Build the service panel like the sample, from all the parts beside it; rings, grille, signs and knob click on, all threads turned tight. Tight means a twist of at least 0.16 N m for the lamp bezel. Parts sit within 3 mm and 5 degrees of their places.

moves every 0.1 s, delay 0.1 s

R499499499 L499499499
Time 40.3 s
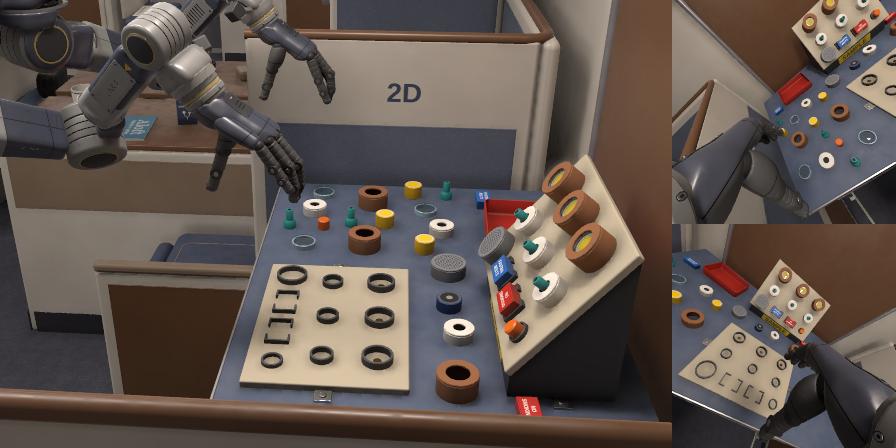C527 R474620504500600500599500488096t515488623i521606624m504606625r487607622l472604602e406617546 L483622609500600500401500512096t515512623i521394624m504394625r487393622l472396602e413619654

hold
R501495498501501498500
R503489497501501496500e505501495
R506482495502502493500e509502490
R509476494502503491500e511501488
R511470493503503489500e514502484
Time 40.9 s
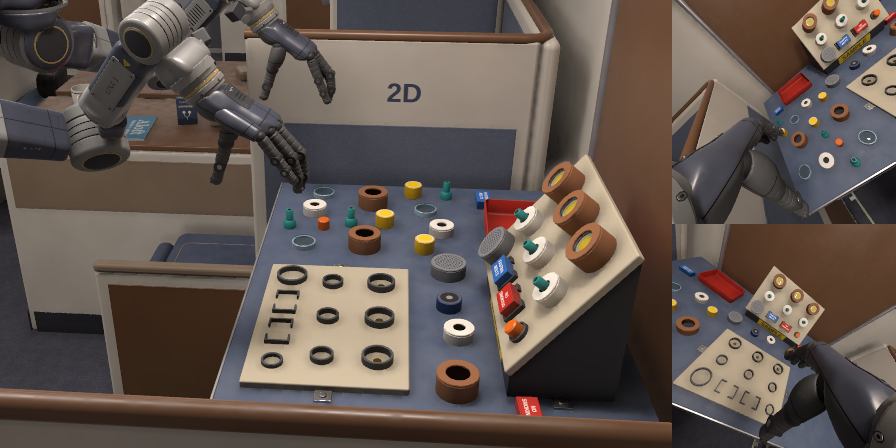C527 R476615503506600501599495486096t515488623i521606624m504606625r487607622l472604602e408617544 L483622609500600500401500512096t515512623i521394624m504394625r487393622l472396602e413619654

R511464494503503487500e516502480
R511459494503502485500e517502477
R510456495503502484500e518502473
R507455497503501484500e519502468
R505456500502499485500e518503466
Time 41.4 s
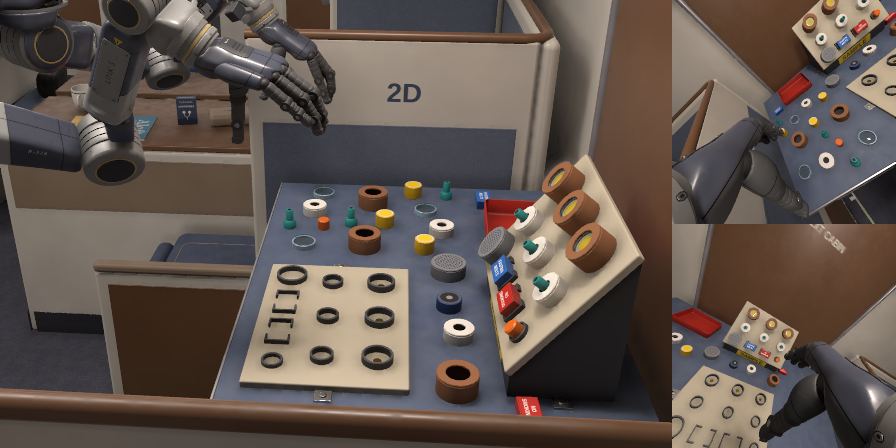C527 R483595501530595505594471480096t515488623i521606624m504606625r487607622l472604602e417618532 L483622609500600500401500512096t515512623i521394624m504394625r487393622l472396602e413619654

R503459504501498486500e517502462
R501465508500497488500e515502460
R499473511499496491500e513502456
R497482514498495494500e511501454
R497492515498494497500e508500452
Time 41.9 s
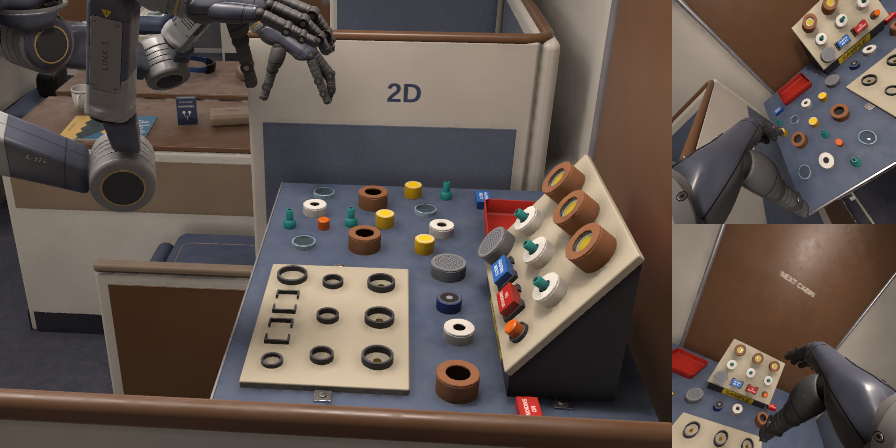C527 R486574504551585507585450484096t515488623i521606624m504606625r487607622l472604602e426618511 L483622609500600500401500512096t515512623i521394624m504394625r487393622l472396602e413619654

R497503514497494501500e504500453
R497514512497495504500e500501453
R496524510497496507500e497500454
R495533506497497511500e495499456
R494539502497499513500e493498459
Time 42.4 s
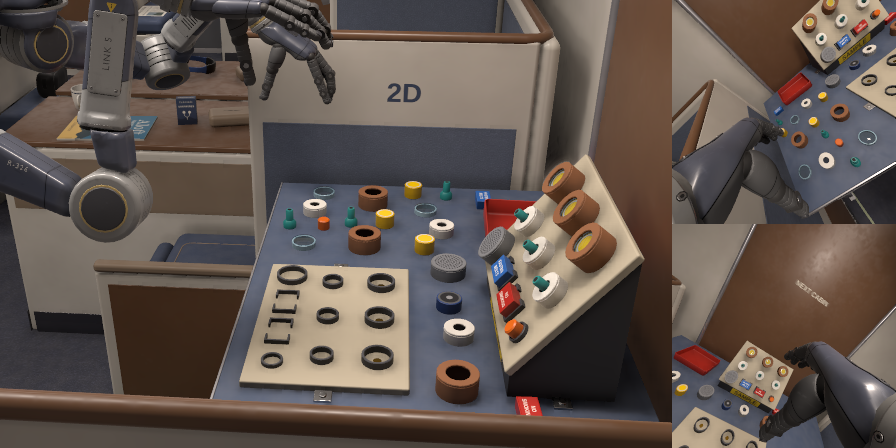C527 R485578512548588506588453495096t515488623i521606624m504606625r487607622l472604602e428618485 L483622609500600500401500512096t515512623i521394624m504394625r487393622l472396602e413619654

R493542497498500514500e490499461
R492543493499501515500e489498464
R490543491499502515500e488498468
R489541489499503515500e488498472
R488536488499504513500e489498476
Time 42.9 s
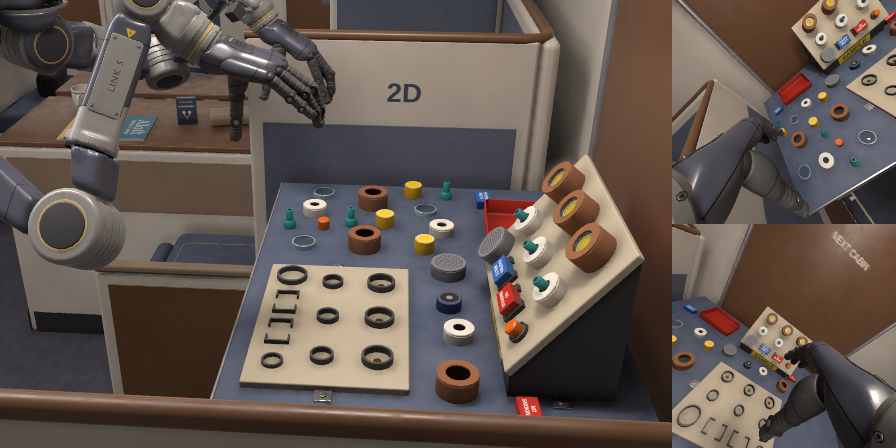C527 R481602510522597502597478495096t515488623i521606624m504606625r487607622l472604602e422617465 L483622609499600500401500512096t515512623i521394624m504394625r487393622l472396602e413619654

R488531488499504512500e490499480
R489525490500503510500e492498485
R492518492500503507500e494498490
R494511495500502505500e496499493
R496505497
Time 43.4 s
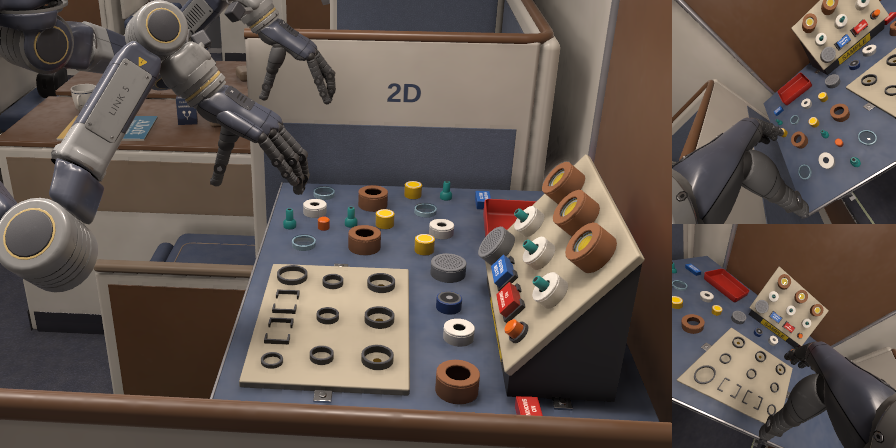C527 R475618505502600500599498489096t515488623i521606624m504606625r487607622l472604602e417617455 L483622609500600500401500512096t515512623i521394624m504394625r487393622l472396602e413619654

hold
hold
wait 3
R498499499
hold
hold
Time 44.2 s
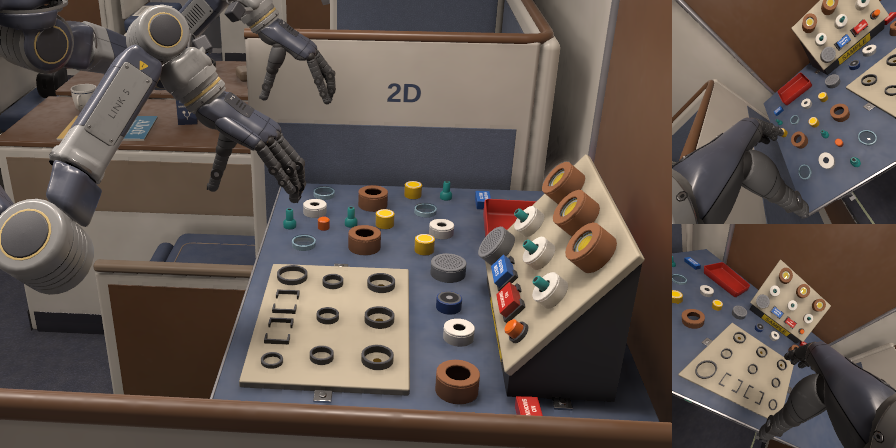C527 R474620504500600500599500488096t515488623i521606624m504606625r487607622l472604602e417617454 L483622609500600500401500512096t515512623i521394624m504394625r487393622l472396602e413619654

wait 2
Ri501500500r500494501l500499500
Ri502500500m501500500r500467498l502482507
Rm502500500r502438474l505451500
Ri502500500r502444453l507437475
Rr503468451l505454453
Rr502492471l503482460
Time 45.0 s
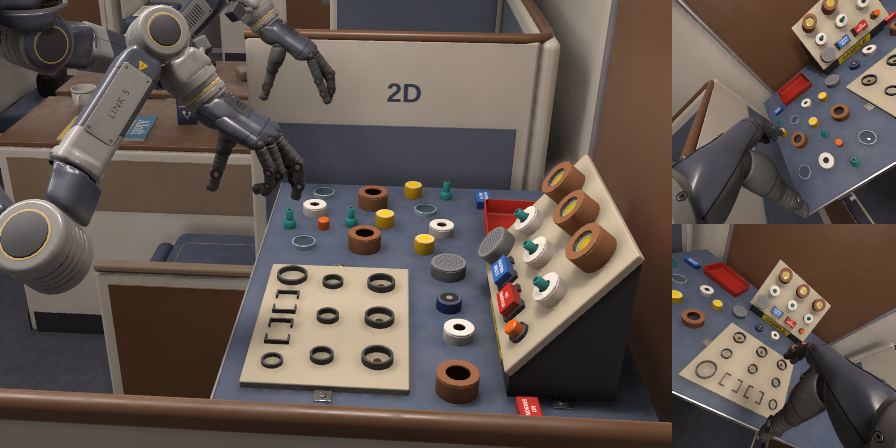C527 R474620504500600500599500488096t515488623i523605624m506606625r488547599l476556603e417617454 L483622609500600500401500512096t515512623i521394624m504394625r487393622l472396602e413619654

Rr500499490l500499479
Rl501500496
Rr500501496l501501496
Rr500500498l501500498 Li501500500r500507501l500501501
Rr500500498 Li502500500m501500500r500533498l502518507
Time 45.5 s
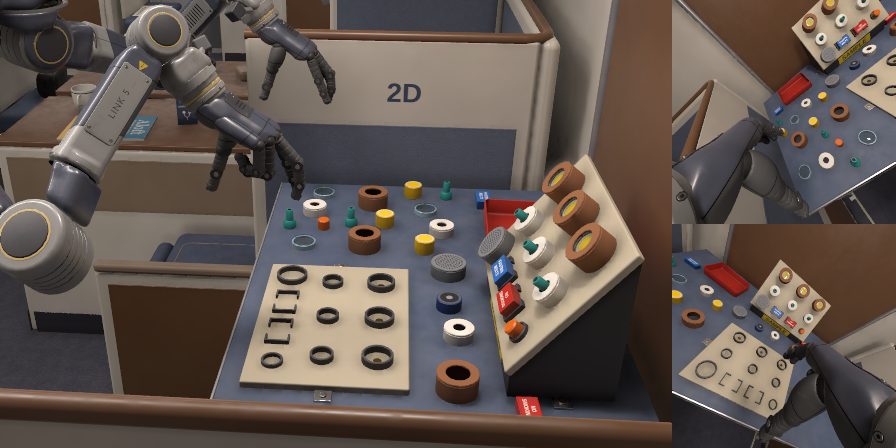C527 R474620504500600500599500488096t515488623i524605624m506606625r490540569l479538562e417617454 L483622609500600500401500512096t515512623i521394624m504394625r487393622l472396602e413619654

Rr500500498l500501500 Lm502500500r502562474l505549500
Li502500500r502556453l507563474
Rr500500499l500501500 Lr503532451l505545454
Lr502508471l503517458
Ll500501479
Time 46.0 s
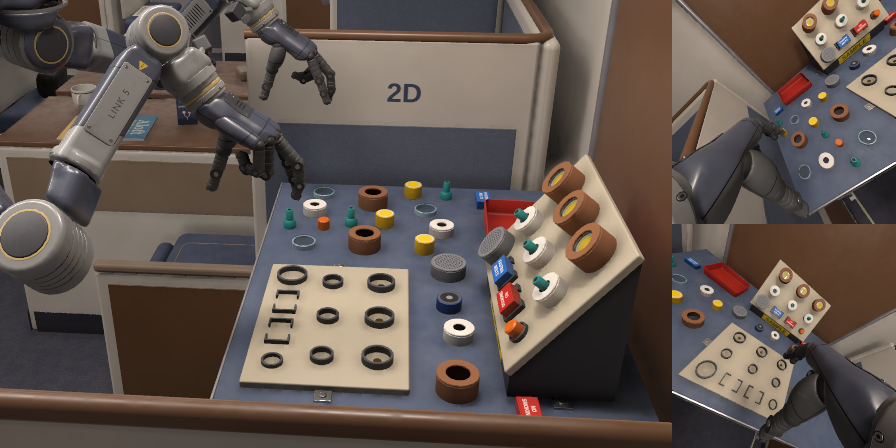C527 R474620504500600500599500488096t515488623i524605624m506606625r490540566l479539560e417617454 L483622609500600500401500512096t515512623i524395624m506394625r490459580l478461582e413619654

Lr500500498l501500496
R498497500 L498497499r500499496l501500498
R498491500e500491500 L498491499e501492500
R499483499e500483500 L499483500e501484499
R499479499e500479501 L499479500e500479499
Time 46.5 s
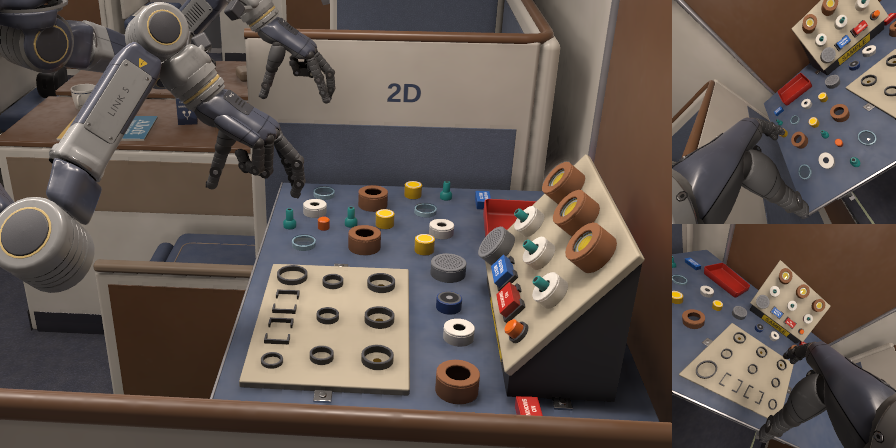C527 R474618504500600500599500488096t515488623i524605624m506606625r490540566l479539560e417615454 L483620609499600500401499512096t515512623i524395624m506394625r490460567l479461561e413617654

R499481499e500481501 L498481499e500480499
R499487500e500486500 L499486499e500486499
L499494500
R499499499
R499499499
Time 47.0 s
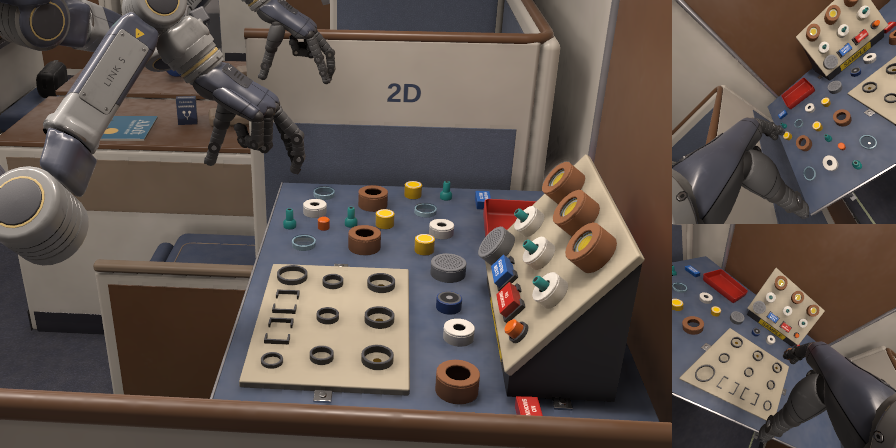C527 R474610504500600500599500488096t515488623i524605624m506606625r490540566l479539560e416607454 L483612609500600500401500512096t515512623i524395624m506394625r490460567l479461560e413609654

hold
hold
B501498500
B505491502
B511479504
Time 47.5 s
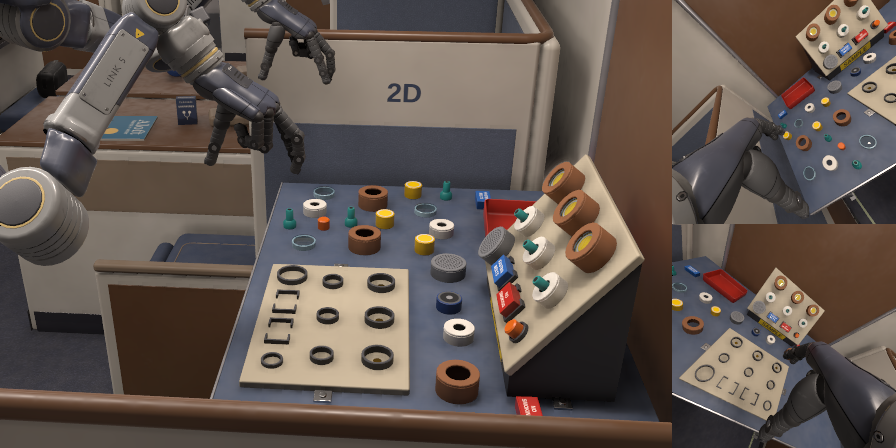C527 R474610504500600500599500488096t515488623i524605624m506606625r490540566l479539560e417607453 L483612609500600500401500512096t515512623i524395624m506394625r490460567l479461560e413609654

B517466506
B522456507
B525450508
B526448509
B525451509
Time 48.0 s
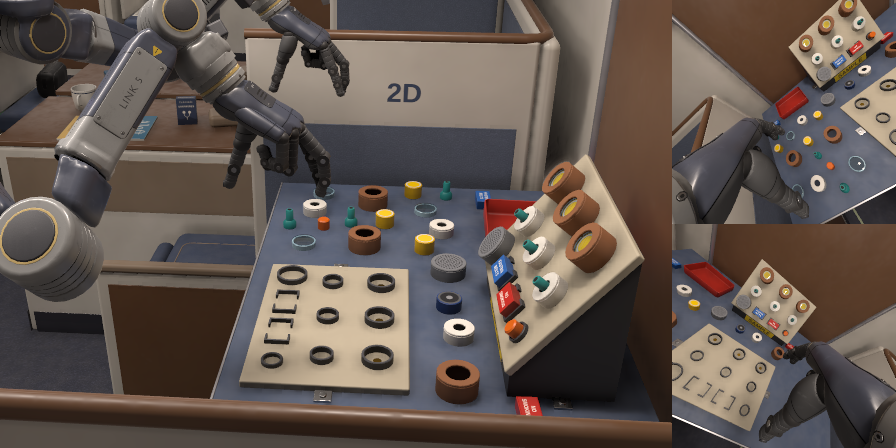C527 R484610483500600500600500491096t515488623i524605624m506606625r490540566l479539560e426607435 L490612588499600500400499510096t515512623i524395624m506394625r490460567l479461560e419609635

B522457508
R497498504 B517467506
B510479504
B505492502
B507499500
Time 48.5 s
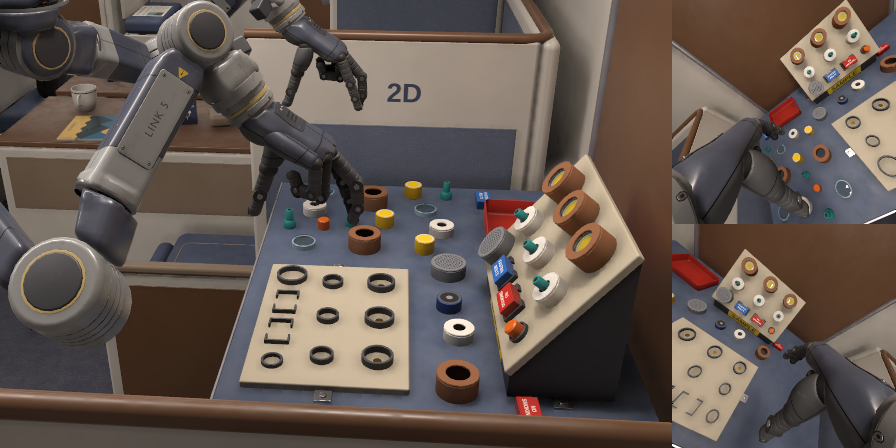C527 R492610467500600500600500493096t515488623i524605624m506606625r490540566l479539560e437607415 L497612572499600500400499507096t515512623i524395624m506394625r490460567l479461560e424609615

B516501500
B528501500
L506502496 B538500500
B545499500
B547499500
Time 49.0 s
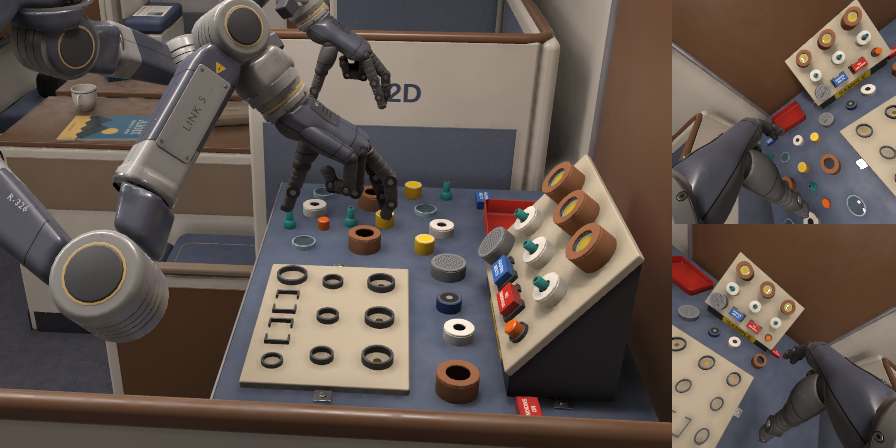C527 R505610468500600500600500493096t515488623i524605624m506606625r490540566l479539560e448607414 L509612573500600500400500507096t515512623i524395624m506394625r490460567l479461560e435609614

B546500500
B541500500
B533500500
B523500500
B512500500
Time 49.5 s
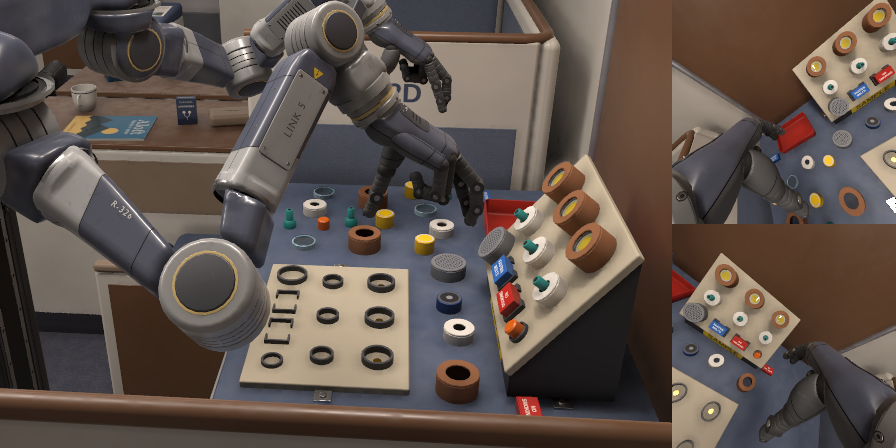C527 R528610466500600500600500493096t515488623i524605624m506606625r490540566l479539560e472607412 L532612571499600500400499507096t515512623i524395624m506394625r490460567l479461560e458609613

hold
hold
hold
hold
hold
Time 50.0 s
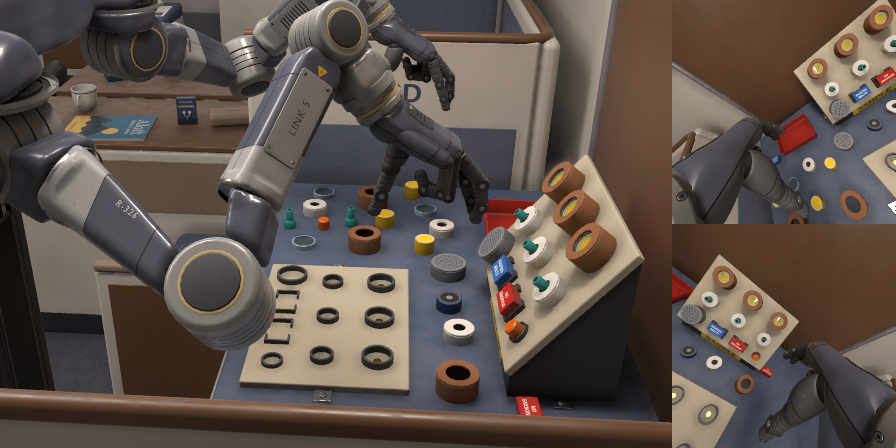C527 R528609466500600500600500493096t515488623i524605624m506606625r490540566l479539560e475607412 L532612571500600500400500507096t515512623i524395624m506394625r490460567l479461560e461609612

hold
hold
hold
hold
R500499499t500501500i500499500m500499500 L499499501t500499500i500501500m500501500
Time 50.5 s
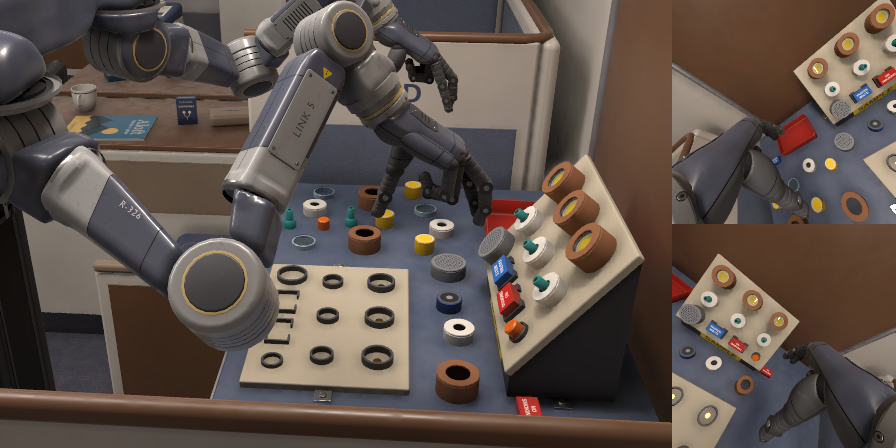C527 R529610466500600500600500493096t515488623i524605624m506606625r490540566l479539560e475607412 L533612570500600500400500507096t515512623i524395624m506394625r490460567l479461560e461609612

R509500496t500509501i500488501m500491500 L504500508t500491501i500512501m500509500
R519500492t500512501i500485501m500488500 L509500518t500489501i500515501m500512500
R531500487t500514501i500487500m500488500 L514499530500498500500t500485501i500513500m500512500
R539500484500501500500t500511500i500489500m500488500 L518499540500497500500t500488500i500512500m500512500
R544505482t500511500i500488500m500488500 L521499545500495500500t500488500i500512500m500512500e497492505
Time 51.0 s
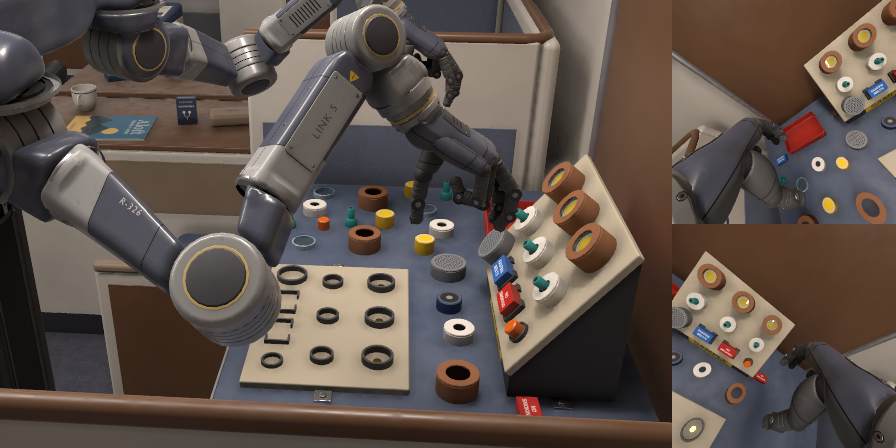C527 R540610461499600500600501493076t515501624i524590625m506594625r490540566l479539560e475606413 L539612580499600500400499505075t515499624i524410625m506406625r490460567l479461560e460609613

R545512482500501499500t500513500i500487500m500488500 L522499547501494499500t500486500i500513500m500512500e499489505
R537526484500502499500t500512500i500495500m500488500 L522500548501493499500t500488500i500505500m500512500
R527541488500502499500t500504500i500495500m500495500e497514503 L521503547500492499500t500496500i500505500m500505500
R518550491500502499500t500503500m500495500e493520501 L519516541500492499500t500498500i500502500m500505500
R512552493500502499500t500499500i500499500m500499500 L516530534501492499500t500498500i500503500l500500499
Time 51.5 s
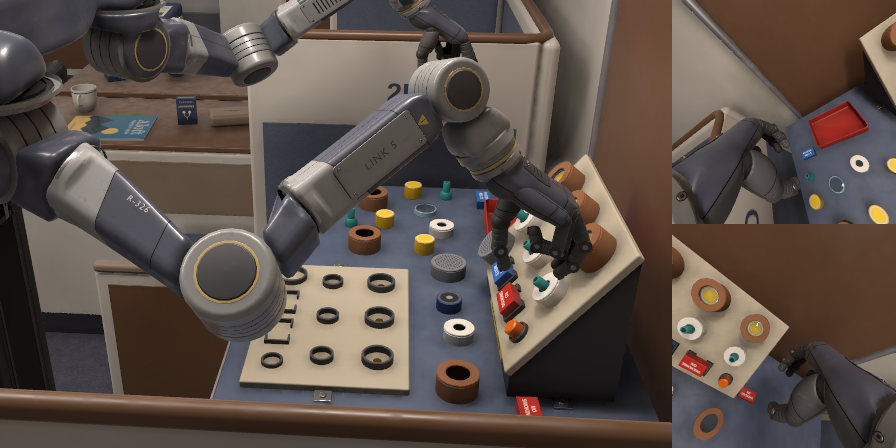C527 R560624454499600500600501490047t515515624i524577625m506578625r490540566l479539560e477606415 L551614607500600499400500493046t515484624i524423625m506422625r490460566l479461560e460604615

R507554496500502499500t501512498i499495499m500493498r500500499l500500499 L511542524501492500500t501482497i499509499m500509498r500500497l500500498
R504554497500502499500t500502500i500499500m501499500r500501500 L507549516501492500500t500496500i500503500m500502500r500500499l500500499
R502552498t500511499i500494500m500494499r500500499 L504552510501493499500t500502500i500498500m500499500e493524493
R501548499500501499500t499497501i500502501m500502501r500500501 L503552506500493499500r500500501l500500501e492523493
R499536499i500502500 L501550503500494499500
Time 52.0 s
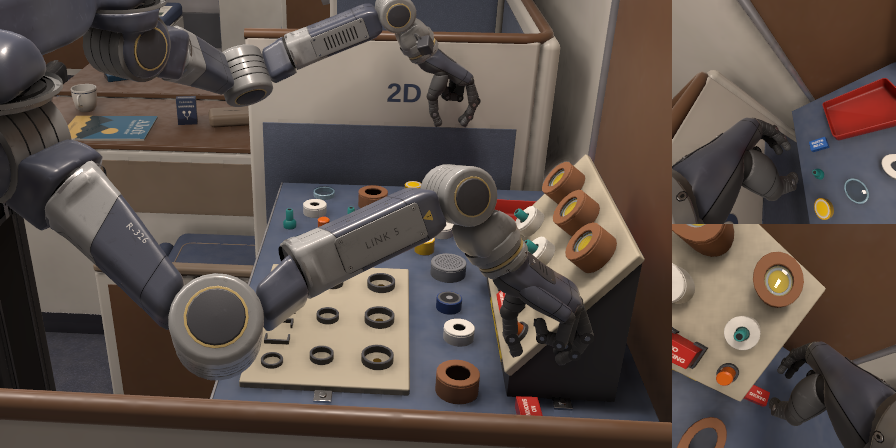C527 R564653452500600500599500487035t515523624i524572625m506573625r490540566l479539559e471619417 L557639618500600500402500479038t515479624i524427625m506426625r490460565l479461559e458613612

R499525499l500500501 L500547501500495500500i500499500
R499516498t500497500 L499537500501497500500
R499510499 L499525499
Rr500500499 L499515499
R498500499 L499508499
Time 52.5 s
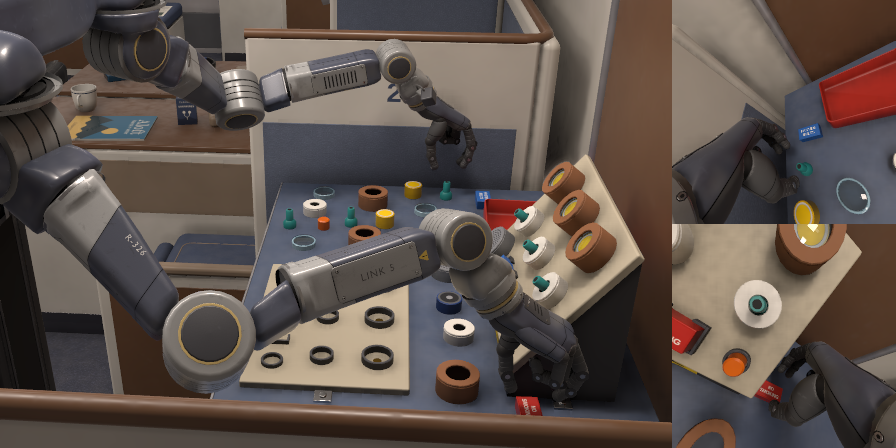C527 R564664452500600500599500487042t515518624i524575625m506575625r490540567l478539560e468625419 L557660619500600500404500473042t515482624i524425625m506424625r490460566l479461559e455623608

L499503499
hold
R499499500
hold
hold
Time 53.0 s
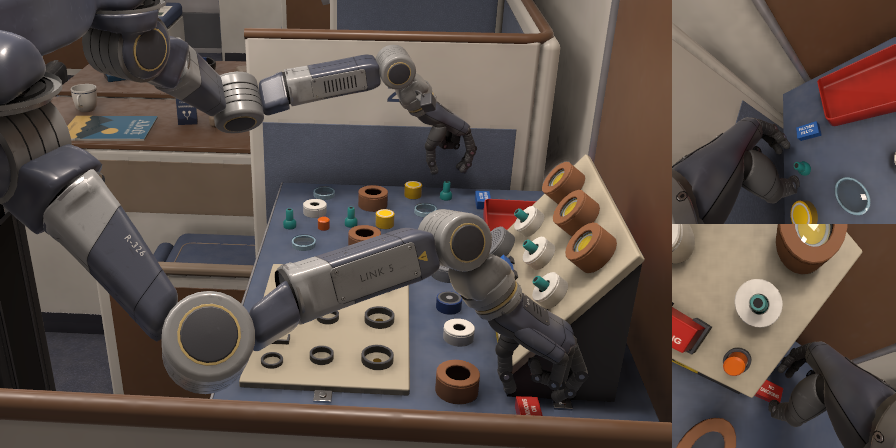C527 R564664452500600500599500487042t515518624i524575625m506575625r490540566l478539560e468625419 L557661619500600500404500473042t515482624i524425625m506424625r490460566l479461559e455625607

hold
L498498499
L498497498
L498498498
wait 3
L499507500t500492500i500508500m500508500
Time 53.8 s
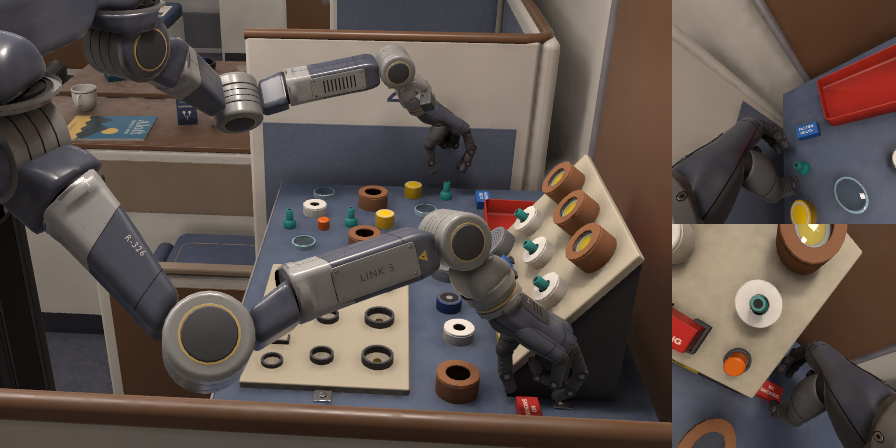C527 R564664452500600500599500487042t515518624i524575625m506575625r490540566l478539560e468625419 L557661619500600500404500473042t515482624i524425625m506424625r490460566l479461559e455625607

L499515500t500488500i500512500m500512500
L499517499i500512500m500512500
L499515499t500490500i500512500m500512500e500502498
L499510499t500492500i500505500m500505500
L499504500t500498500i500505500m500505500
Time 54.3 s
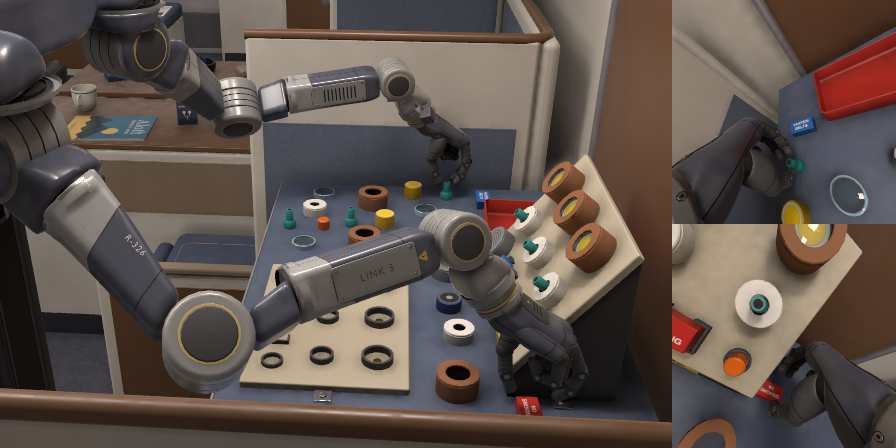C527 R564664452500600500599500487042t515518624i524575625m506575625r490540566l478539560e468625419 L557668619500600500404500473017t515470624i524438626m506438625r490460566l479461559e454627606

L499501499t500497500
Lt500498499i500503499m500502499
Lt500493498i499504498m500503498r500500498l500499498
Li499504499r500500497l501500497
hold
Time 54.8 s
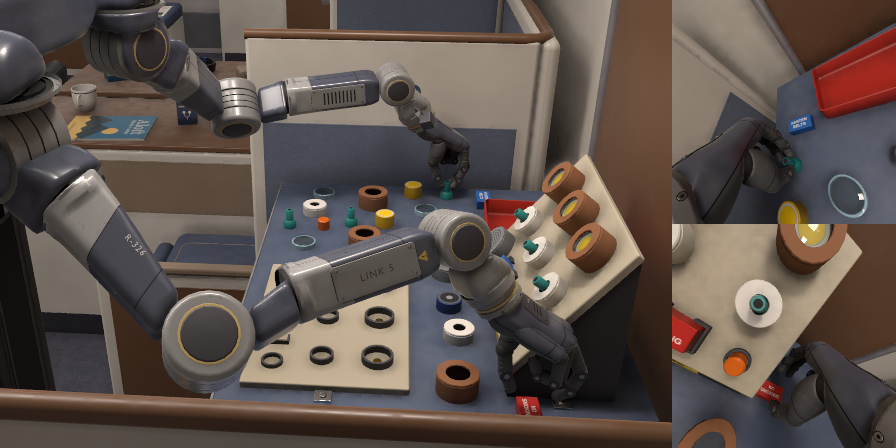C527 R564664452500600500599500487042t515518624i524575625m506575625r490540566l478539560e468625419 L557670619500600500404500473008t515465624i524442625m506443625r490460565l479461559e454627606

L499497499r500500497l501500498
L498489498r500500497l500500498
L496481495m500503500l500500498
L490478483r500500497l500500498
L483480469500501500500
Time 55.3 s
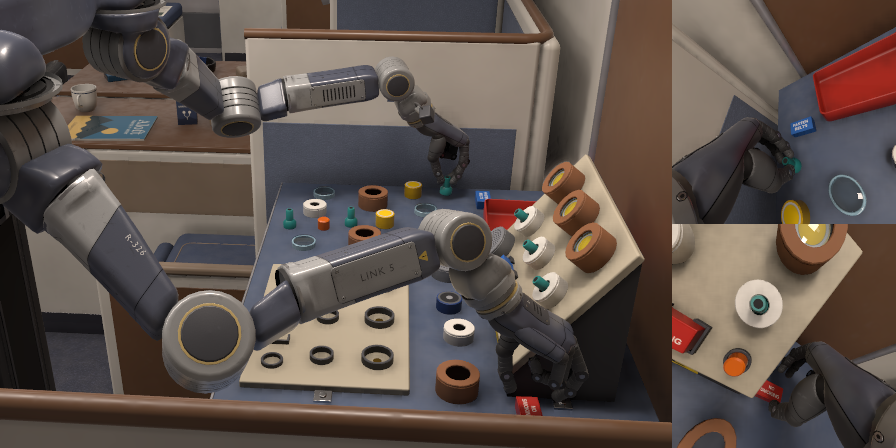C527 R564664452500600500599500487042t515518624i524575625m506575625r490540566l478539560e468625419 L557666618500600500404500473007t515465624i524443626m506443624r490460561l479461555e454626607

L478487460500503500500t501493498i499504498r500499498l500499498e487511498
L476494455500504500500t501492498i499505498m500503498r499499498e487513496
L475498453499504500500m500504498l500499498e488515493
Re502496498 L475499453499504501500t501491498r500499498e490515491
L476500453500505501500l500499499e492513490
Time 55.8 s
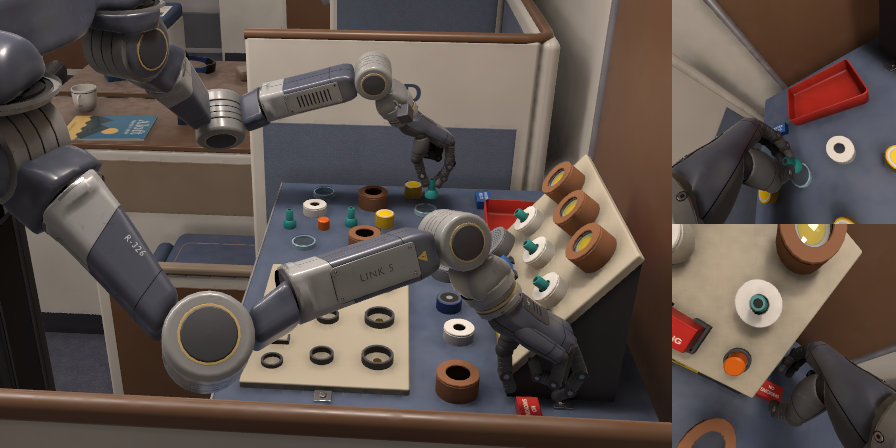C527 R564664452500600500599500487042t515518624i524575625m506575625r490540566l478539560e468625419 L546660597501600500403501478006t515465624i523443625m506444625r490459558l479460553e446633605

L476500453500505500500r500499499l500499499e493512489
L475500453500505500500e494512489
L475499453500505501500e496511489
L475499453500506501500r500499499e498510488
L475500453500506500500e499509488
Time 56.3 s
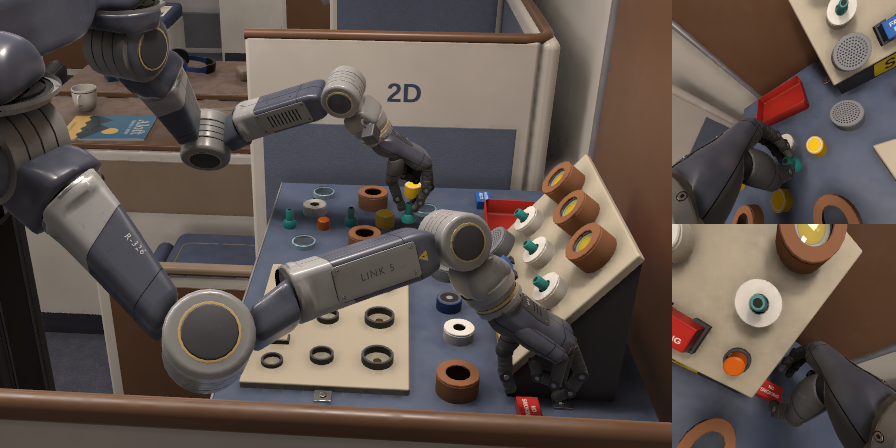C527 R564664452500600500599500487042t515518624i524575625m506575625r490540566l478539560e469624418 L533660571500600500401500486006t515464624i524443625m506444625r490458557l478459551e441640599

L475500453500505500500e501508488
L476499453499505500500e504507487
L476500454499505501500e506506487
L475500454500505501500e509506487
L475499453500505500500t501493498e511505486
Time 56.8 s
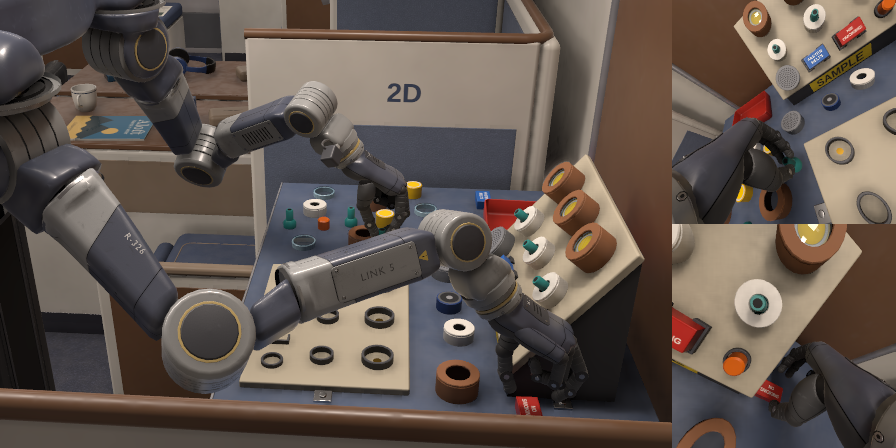C527 R564664452500600500599500487042t515518624i524575625m506575625r490540566l478539560e469624418 L519660545500600500400500497006t515464624i524443625m506444625r490457556l478459551e441645592

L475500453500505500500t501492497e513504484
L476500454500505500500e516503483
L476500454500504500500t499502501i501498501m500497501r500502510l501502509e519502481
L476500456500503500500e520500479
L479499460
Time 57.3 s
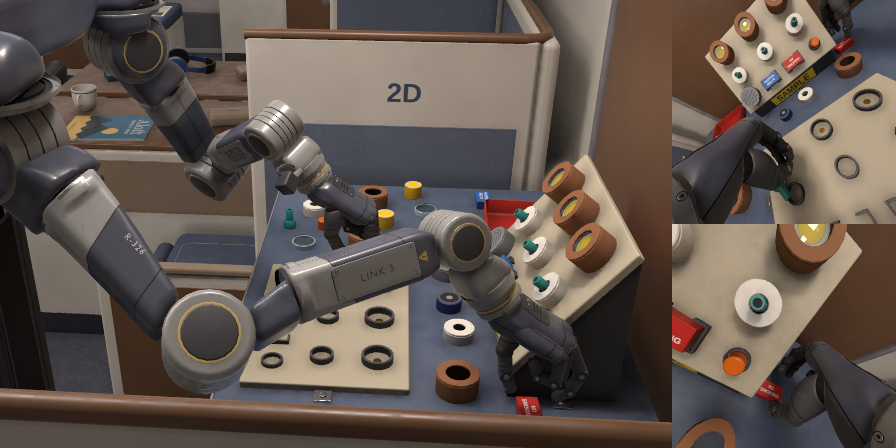C527 R564664452500600500599500487042t515518624i524575625m506575625r490540566l478539560e469624418 L506660520500600500400500505000t516459622i523446624m506446624r490458557l478459552e449647583

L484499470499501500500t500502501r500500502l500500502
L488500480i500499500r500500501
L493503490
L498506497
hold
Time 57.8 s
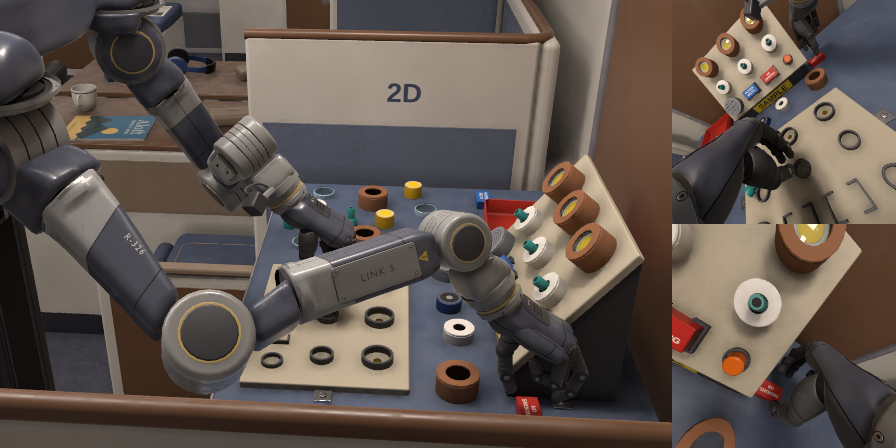C527 R564664452500600500599500487042t515518624i524575625m506575625r490540566l478539560e469624418 L499660505501600500400501507006t515464625i524443625m506443625r490460566l479461560e455648574

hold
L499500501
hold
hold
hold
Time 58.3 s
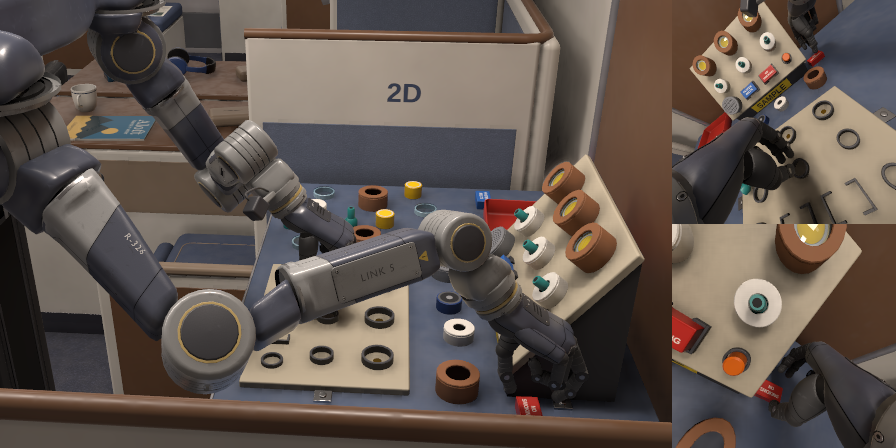C527 R564664452500600500599500487042t515518624i524575625m506575625r490540566l478539560e469624418 L499662505500600500400500507006t515464625i524443625m506443625r490460566l479461560e454648574

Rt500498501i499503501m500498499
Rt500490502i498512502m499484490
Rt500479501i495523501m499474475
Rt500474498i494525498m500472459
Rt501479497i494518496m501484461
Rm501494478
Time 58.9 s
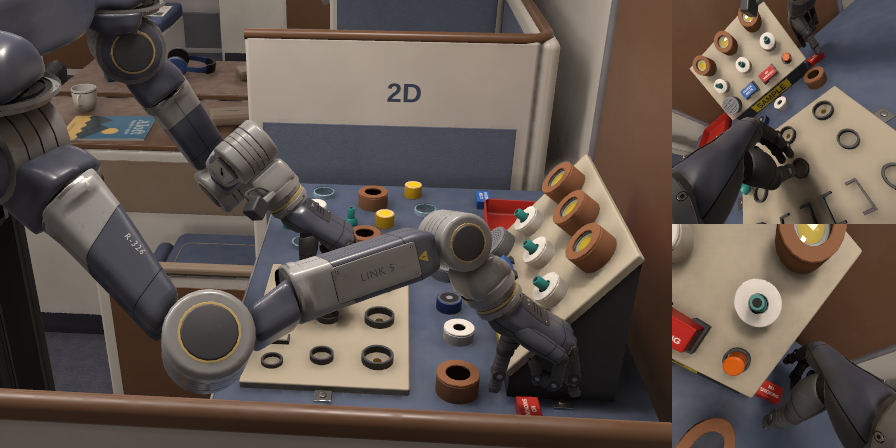C527 R564664452500600500599500487063t515496625i518601626m505546592r490540566l478539560e469624418 L499662505500600500400500507006t515464625i524443625m506443625r490460566l479461560e454648574

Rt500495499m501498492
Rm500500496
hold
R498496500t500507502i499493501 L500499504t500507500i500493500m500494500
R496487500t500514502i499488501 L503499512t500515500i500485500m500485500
